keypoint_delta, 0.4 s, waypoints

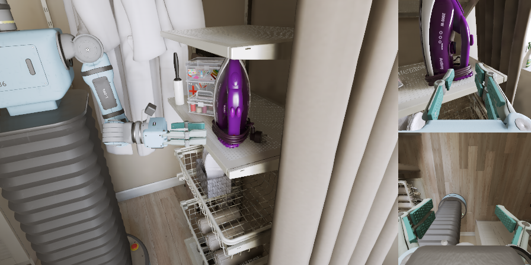R -582 321 176, 0 100 0, -93 0 -36, 120. L -15 294 578, 100 5 6, 5 11 -99, 45. Camera 348, -2 46 89, 100 5 0

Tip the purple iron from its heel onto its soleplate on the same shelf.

R500500500500501499500500499 L502501514495493481505484480
